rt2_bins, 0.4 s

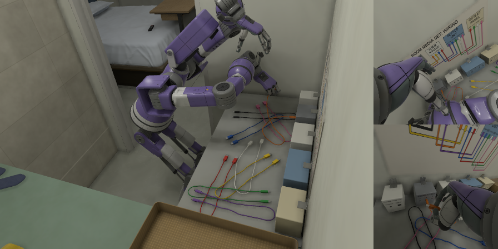R 549 109 175, 22 28 -94, 78 -62 0, 0, tips 18 35 106, 20 56 108, 7 45 63, -10 43 56. L 481 -55 482, 0 0 -100, -100 0 0, 96, tips 15 12 123, 21 -106 124, 4 -106 125, -13 -107 122. Base. Camera 724 -1151 1015, -38 69 -62, 91 38 -15

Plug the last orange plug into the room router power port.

0 133 81 115 128 128 71 255 128 128 128 128 128 128 128 128 128 128 128 128 128 128 128 128 128 128 0 128 128 128 128 128 128 128 128 128 128 128 128 128 128 128
